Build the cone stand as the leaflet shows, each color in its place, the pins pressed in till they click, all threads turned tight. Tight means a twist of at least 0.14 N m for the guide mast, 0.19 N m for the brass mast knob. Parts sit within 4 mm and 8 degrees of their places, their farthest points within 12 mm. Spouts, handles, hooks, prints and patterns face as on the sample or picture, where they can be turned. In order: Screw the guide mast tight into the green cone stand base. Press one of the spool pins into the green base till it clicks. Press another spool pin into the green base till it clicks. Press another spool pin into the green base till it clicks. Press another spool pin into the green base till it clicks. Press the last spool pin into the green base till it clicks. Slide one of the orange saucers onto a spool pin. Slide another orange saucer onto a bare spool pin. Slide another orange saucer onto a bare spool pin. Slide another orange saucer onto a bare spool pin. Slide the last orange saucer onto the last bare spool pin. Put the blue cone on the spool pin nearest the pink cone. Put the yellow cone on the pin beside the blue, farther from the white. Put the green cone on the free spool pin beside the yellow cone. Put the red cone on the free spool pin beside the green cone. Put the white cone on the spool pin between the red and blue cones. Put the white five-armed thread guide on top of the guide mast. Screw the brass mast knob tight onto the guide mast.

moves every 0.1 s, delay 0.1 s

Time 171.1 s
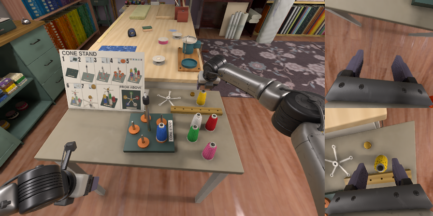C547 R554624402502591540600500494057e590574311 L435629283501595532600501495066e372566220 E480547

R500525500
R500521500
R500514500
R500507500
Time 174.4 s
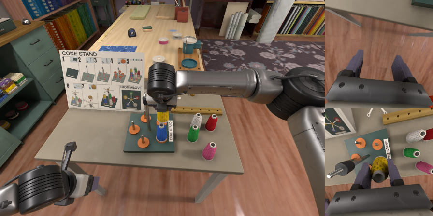C547 R496603344503591541600500494038e576561315 L434634286501595532600501494066e370570224 E480547

R461523482
R469522488
R478516493
R486511496
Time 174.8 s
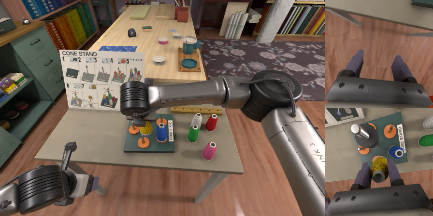C547 R480611336503591540600500494038e560564316 L434634286501595532600501494066e370570224 E480547

R494505498
hold
hold
hold
hold
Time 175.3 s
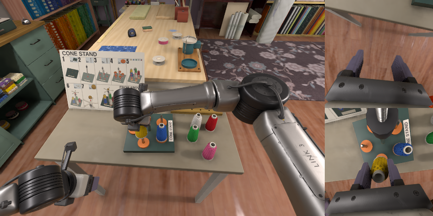C547 R476614335503591540600500494038e556566316 L434634286501595532600501494066e370570224 E480547

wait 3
R501505501
R500510501
R500514501
R500515500
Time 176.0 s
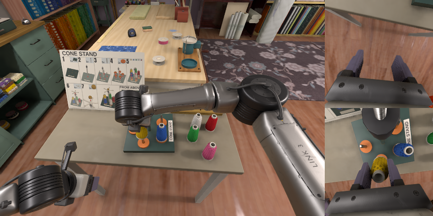C547 R476617335503591540600500494038e557567316 L434634286501595532600501494066e370570224 E480547

R500520500
R500524500
R500525500
R500522500501500501500
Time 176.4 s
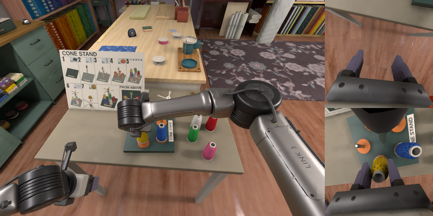C547 R476626335503591540600500494038e556572317 L434634286501595532600501494066e370570224 E480547

R500517500
R500511500500500500500
R500505500
hold
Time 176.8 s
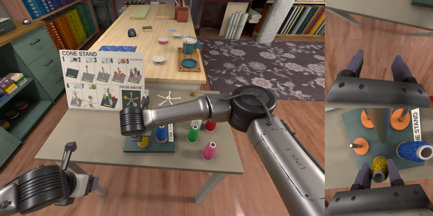C547 R476632335502591541600500494038e556576317 L434634286501595532600501494066e370570224 E480547

hold
R500500500500500500518
hold
hold
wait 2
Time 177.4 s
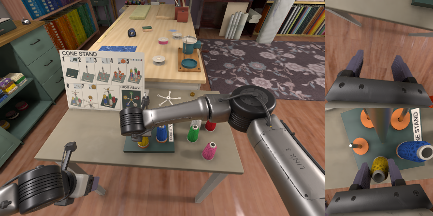C547 R476632335502591541600500494046e556576317 L434634286501595532600501494066e370570224 E480547

hold
R500496500
R500488500
R504478500
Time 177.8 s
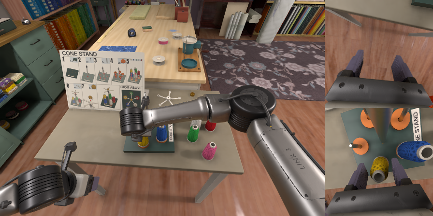C547 R476632335502591541600500494056e556576317 L434634286501595532600501494066e370570224 E480547

R511472499
R525474499
R540482498
R551491500e550491497
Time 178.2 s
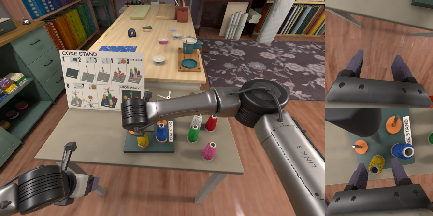C547 R481622335502591541600500494056e561570317 L434634286501595532600501494066e370570224 E480547

R555498503e554496494
R554503508e553500491
R553508512e552504488
R552510515
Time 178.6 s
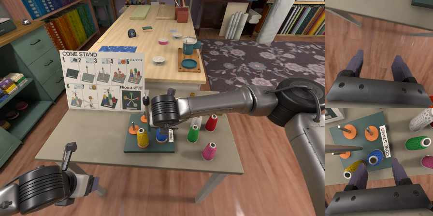C547 R503620336502591541600500494056e583569315 L434634286501595532600501494066e370570224 E480547

R551513515
R547513513
R540512510
R530508508
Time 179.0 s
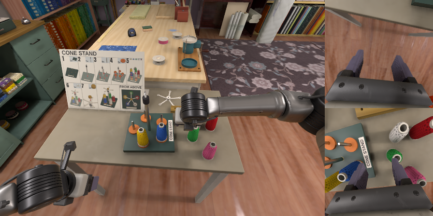C547 R524620339502591541600500495056e603567306 L435629283501595532600501495066e372565219 E480547

R521505506
R512502504
hold
hold
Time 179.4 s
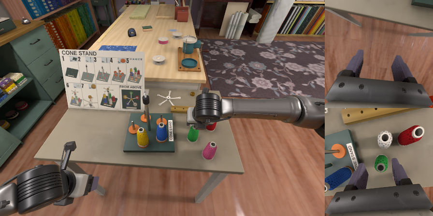C547 R534623342502591541600500495056e611569302 L435629283501595532600501495066e372565220 E480547

hold
hold
R500508500
R500516500
R500524499
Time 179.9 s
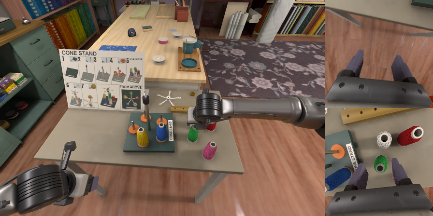C547 R534623342502591541600500495056e611569302 L435629283501595532600501495066e372565220 E480547

R500525500e498509502
R500521500e497506502
R500514500
hold
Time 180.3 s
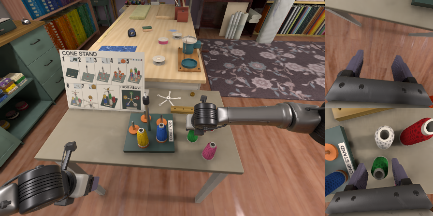C547 R534637345503591541600500494056e609577305 L434633286501595532600501494066e370569224 E480547

R500502500
hold
R500500500500500500479
hold
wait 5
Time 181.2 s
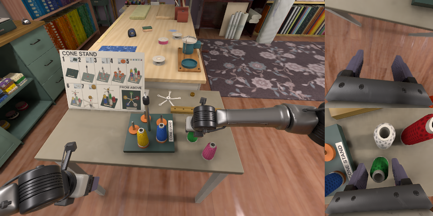C547 R534639344502591541600500494056e609578305 L434634286501595532600501494066e370570224 E480547

hold
hold
hold
hold
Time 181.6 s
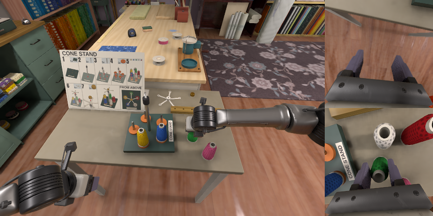C547 R534639344502591541600500494040e609578305 L434634286501595532600501494066e370570224 E480547

hold
R499495500500500500496
R499488500500501500500
R494479495500502500500
R485472487500505500500
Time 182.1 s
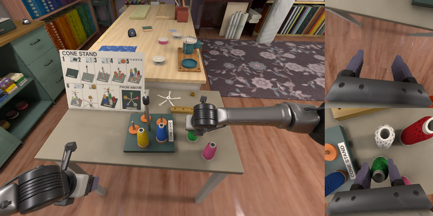C547 R533636344503591541600500493039e609577305 L434634286501595532600501494066e370570224 E480547

R475468480500507500500
R469467476500508500500
R467469475500508500500
R464469476500508500500e464480513
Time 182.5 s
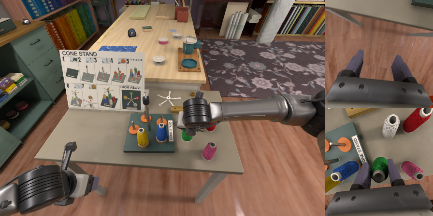C547 R523623336507591541599500483039e602572309 L434634286501595532600501494066e370570224 E480547

R462469480500508500500
R460469485500508500500
R458471494499508500500
R456473504500508500500
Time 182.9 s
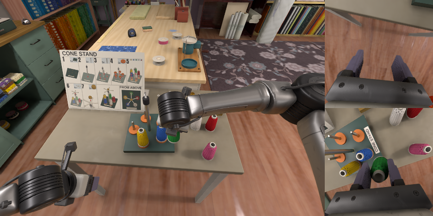C547 R507611328511591539596500472039e586564313 L434634286501595532600501494066e370570224 E480547

R455478513500508500500
R454486519500508500500
R454494523500508501500
R455502526501508501500
